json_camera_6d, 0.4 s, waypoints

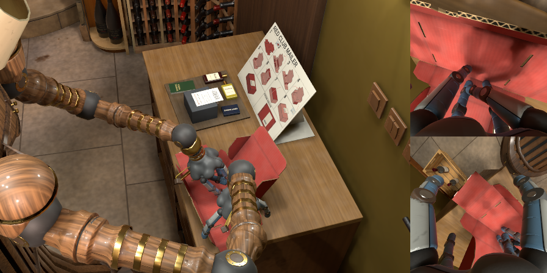R 102 285 1611, 0 64 77, -35 -72 60, 195, tips 0 -109 179, 110 0 179, 0 110 179, -110 0 179. L 51 177 1807, 42 63 65, -88 14 44, 0, tips 0 -28 160, 31 -5 189, -1 -36 190, -32 -4 190. Base. Camera 2329, 0 -64 -77
{"right": {"position": [0.102, 0.285, 1.611], "rotation": [-0.936, 0.272, -0.224, -0.352, -0.721, 0.597], "gripper": 0.195, "thumb": [0.000, -0.109, 0.179], "index": [0.110, 0.000, 0.179], "middle": [0.000, 0.110, 0.179], "ring": [-0.110, 0.000, 0.179]}, "left": {"position": [0.051, 0.177, 1.807], "rotation": [-0.191, 0.761, -0.620, -0.885, 0.140, 0.444], "gripper": 0.000, "thumb": [0.000, -0.028, 0.160], "index": [0.031, -0.005, 0.189], "middle": [-0.001, -0.036, 0.190], "ring": [-0.032, -0.004, 0.190]}, "base": [0.000, 0.000, 0.000]}

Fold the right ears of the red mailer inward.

{"right": {"position": [0.107, 0.323, 1.664], "rotation": [-0.932, 0.281, -0.230, -0.363, -0.717, 0.595], "gripper": 0.195, "thumb": [0.000, -0.109, 0.179], "index": [0.109, 0.000, 0.179], "middle": [0.000, 0.110, 0.179], "ring": [-0.110, 0.000, 0.179]}, "left": {"position": [0.050, 0.186, 1.817], "rotation": [-0.192, 0.757, -0.625, -0.896, 0.125, 0.427], "gripper": 0.000, "thumb": [0.000, -0.029, 0.159], "index": [0.038, 0.009, 0.191], "middle": [-0.001, -0.034, 0.190], "ring": [-0.039, 0.010, 0.191]}, "base": [0.000, 0.000, 0.000]}
